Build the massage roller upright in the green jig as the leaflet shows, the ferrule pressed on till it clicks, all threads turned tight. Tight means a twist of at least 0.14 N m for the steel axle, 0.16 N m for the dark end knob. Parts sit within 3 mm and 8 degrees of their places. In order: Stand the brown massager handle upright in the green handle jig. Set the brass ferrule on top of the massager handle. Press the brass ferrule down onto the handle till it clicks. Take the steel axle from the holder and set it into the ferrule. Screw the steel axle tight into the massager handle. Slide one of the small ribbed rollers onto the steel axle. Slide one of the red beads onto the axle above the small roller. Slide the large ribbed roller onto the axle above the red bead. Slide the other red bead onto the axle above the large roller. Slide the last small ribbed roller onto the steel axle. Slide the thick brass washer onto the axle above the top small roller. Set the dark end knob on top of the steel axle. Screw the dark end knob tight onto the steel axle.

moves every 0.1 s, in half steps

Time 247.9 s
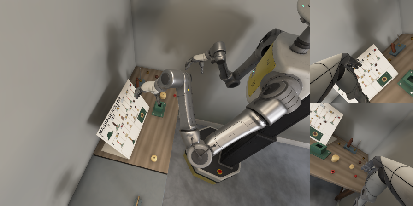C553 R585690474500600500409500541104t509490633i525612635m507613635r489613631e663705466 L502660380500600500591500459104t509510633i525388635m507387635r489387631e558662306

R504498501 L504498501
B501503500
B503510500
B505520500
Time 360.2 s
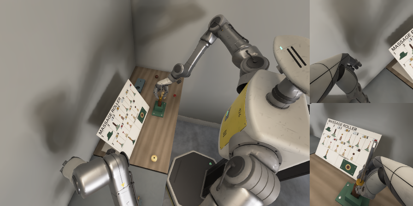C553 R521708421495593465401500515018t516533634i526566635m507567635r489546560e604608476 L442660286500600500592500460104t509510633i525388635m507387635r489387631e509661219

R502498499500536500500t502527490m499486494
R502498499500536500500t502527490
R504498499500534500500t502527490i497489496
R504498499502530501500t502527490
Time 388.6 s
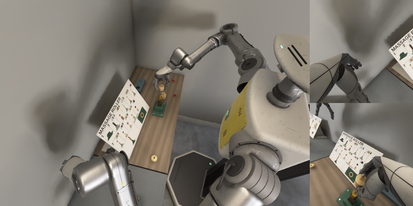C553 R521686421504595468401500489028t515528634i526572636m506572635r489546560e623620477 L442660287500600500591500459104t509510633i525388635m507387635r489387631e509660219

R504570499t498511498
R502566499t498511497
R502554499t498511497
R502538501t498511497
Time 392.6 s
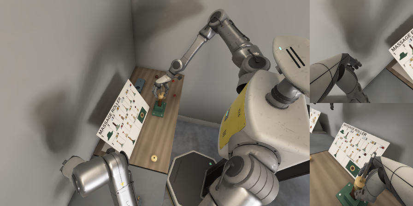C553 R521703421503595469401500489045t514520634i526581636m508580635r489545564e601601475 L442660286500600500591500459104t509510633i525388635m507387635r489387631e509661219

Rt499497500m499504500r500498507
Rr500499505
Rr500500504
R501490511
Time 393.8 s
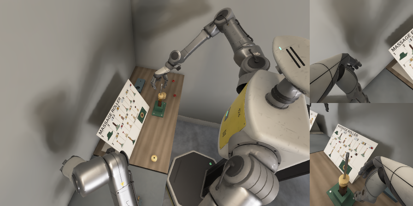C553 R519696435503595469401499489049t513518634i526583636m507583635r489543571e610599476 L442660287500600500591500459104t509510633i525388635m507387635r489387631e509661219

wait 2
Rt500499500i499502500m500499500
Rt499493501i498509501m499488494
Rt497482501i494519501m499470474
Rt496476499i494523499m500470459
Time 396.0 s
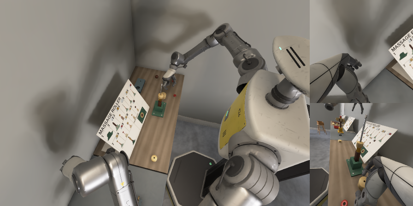C553 R543721455520594472419500441029t514519623i517581624m507547580r489543571e617621477 L442660287500600500591500459104t509510633i525388635m507387635r489387631e509661219

R532554527501474498500t500500499i500496500
R524540519501480498500t500498500
R518526511501486498500t500499500
R509514504501492498500t500503500
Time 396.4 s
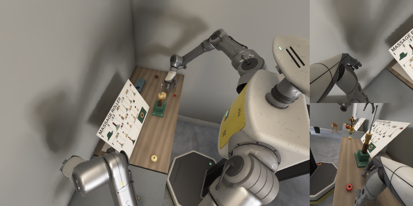C553 R548730460525593474429500430027t515519622i517578624m507547580r489543571e613629475 L442660287500600500591500459104t509510633i525388635m507387635r489387631e509661219

R503504503t501504500
R502500501t500501499i500498499
Rt500506499i501492498m500500498r500500498
Rt500501500i500501500m500501500r501500500
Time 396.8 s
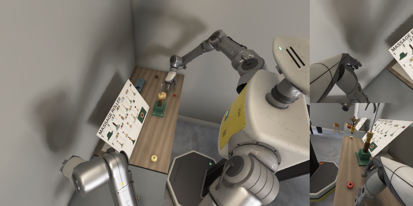C553 R549731461526593475430500428021t515523622i517574623m507547580r489543571e612629475 L442660287500600500591500459104t509510633i525388635m507387635r489387631e509661219

Rr500500501
Rm500500501r500500501
hold
hold
R509508490
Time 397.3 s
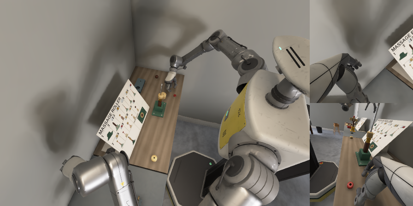C553 R548731461526593475430500428023t515523622i517578623m507547580r489543571e612629475 L442660287500600500591500459104t509510633i525388635m507387635r489387631e509661219

R520524478499498502500
R528540470
R529546468
R522544479
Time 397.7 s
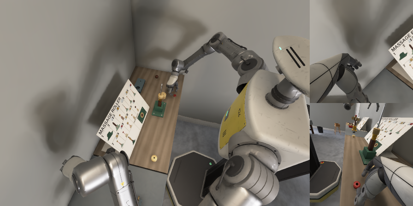C553 R553739456526593475431500428023t515523622i517578623m507547580r489543571e614633474 L442660287500600500591500459104t509510633i525388635m507387635r489387631e509661219

R511536490
R503524497502500501500
hold
hold
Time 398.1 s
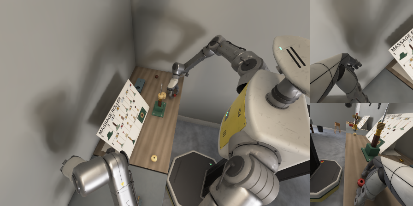C553 R554744454526593475431500428023t515523621i517578623m507547580r489543571e614637474 L442660286500600500591500459104t509510633i525388635m507387635r489387631e509661220

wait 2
Rt500502501i500499501
Rt501505501i500496501
hold
Rt501505500i501495500
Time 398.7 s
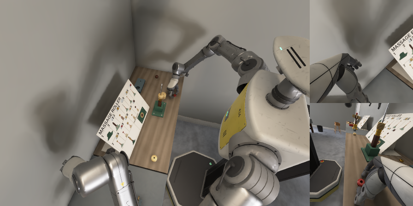C553 R554744454526594475431500428018t516527622i517575624m507547580r489543571e614637474 L442660286500600500591500459104t509510633i525388635m507387635r489387631e509661220

Rt501505500i501495500
Ri501495500
Rt501504500i500495500
Rt501504500i500496500
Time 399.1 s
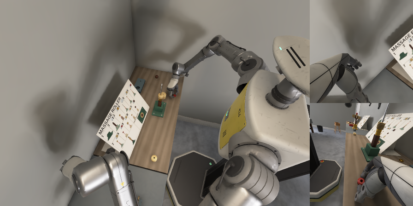C553 R554744454526594475431500428011t517531622i518569623m507547580r489543571e614637474 L442660287500600500591500459104t509510633i525388635m507387635r489387631e509661220

Ri500496501
Rt500501500i500498500
Rt500503499i500496498m500500497r500500497
Rt500504499
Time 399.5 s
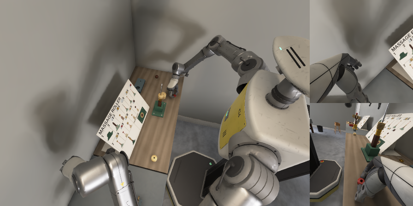C553 R554744454525594475431500428009t517532622i518568623m507547579r489543571e614637473 L442660286500600500591500459104t509510633i525388635m507387635r489387631e509661219

R504498501t500505499i500495498m500500496r500500497
R504480499t500505499i501496499m500500497r500500497
R502460499t500504499m500500497r500500497
R497442495500502500500t500502500i501497500m500500497r500500497
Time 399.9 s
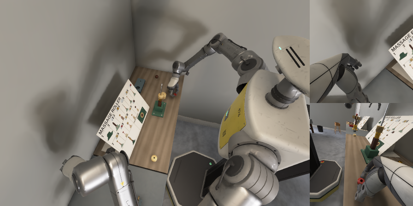C553 R554739454526594476431500428009t517533622i519568623m507547574r489544566e615634474 L442660287500600500591500459104t509510633i525388635m507387635r489387631e509661219

R492434490500504500500t500502500m500501498r500501498
R484418481500508500500i500497499
R481406477498510499500r500501500
R477398476498510499500
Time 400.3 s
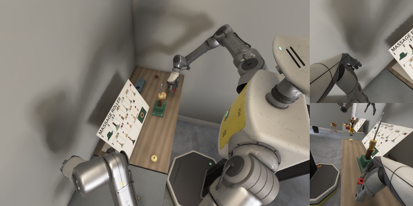C553 R551721451524594474427500432010t517532622i518568624m507548573r489545564e619622477 L442660287500600500591500459104t509510633i525388635m507387635r489387631e509661219

R478398474498510499500t500504499
R476396473498512499500t500505499i501496499
R476396473498512499500i501495498m500500499r500501499
R478396474498512499500t500505499m500500498r500501498
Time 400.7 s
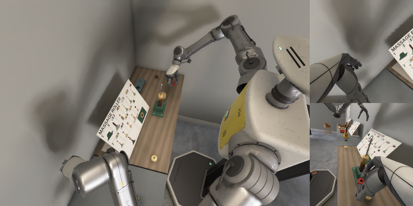C553 R545700445522594472421500438009t517533622i518568624m507548572r489545564e623609477 L442660287500600500591500459104t509510633i525388635m507387635r489387631e509661219

R478398474498510499500t500505499m500500498
R477398476498510499500t500505498e505448495
R476398475500510500500t500505498m500500499r500500499
R470400472500512500500
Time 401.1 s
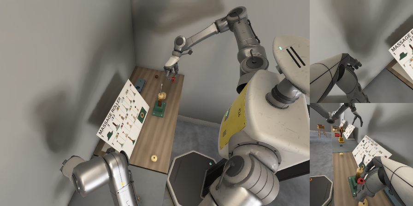C553 R540679440520594471417501445009t517533622i518568623m507548570r489546562e626597476 L442660287500600500591500459104t509510633i525388635m507387635r489387631e509661220

R461410467498512499500
R442444462498512499500
R424478457500512500500
R421500461499510502500
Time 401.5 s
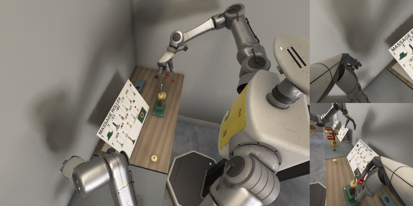C553 R526669432518593469412501452009t517533622i518568623m507548570r489546562e620593476 L442660286500600500591500459104t509510633i525388635m507387635r489387631e509661219

R434506468499508502500
R455506476499506502500
R473502485
R490500491499502502500
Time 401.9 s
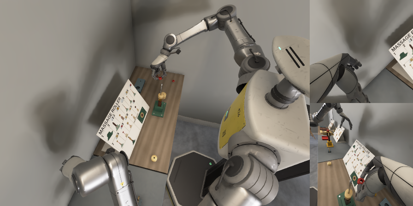C553 R517670428516593468411500455009t517533622i518568623m507548570r489546562e610595476 L442660287500600500591500459104t509510633i525388635m507387635r489387631e509661219

Rt499503500i500496499
Rt499503500i500497499m500500502r500499502
Rt500503500
Rt500503499m500500503r500499502
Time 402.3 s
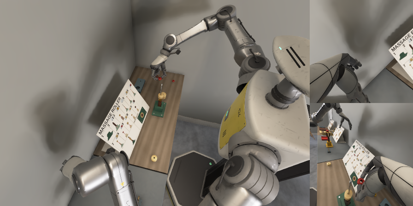C553 R517670428516593468410500455009t517532622i518568624m507548571r489545564e609595476 L442660287500600500591500459104t509510633i525388635m507387635r489387631e509661219

Rt500503499
hold
hold
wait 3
R506498491502500501500
